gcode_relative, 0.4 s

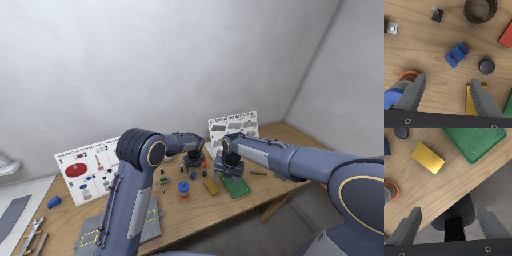R 403 -119 222, 0 0 -100, -22 -98 0, 76. L 520 31 125, 6 4 -100, 51 -86 0, 63. Base. Camera 61 5 749, 81 6 -58, 7 -100 0

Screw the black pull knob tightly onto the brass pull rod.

T1 G91 G1 X-0.1 Y-1.2 Z0.2
T2 G91 G1 X35.1 Y-55.1 Z-30.7 A-1.6 B2.6 C10.3 S60.1
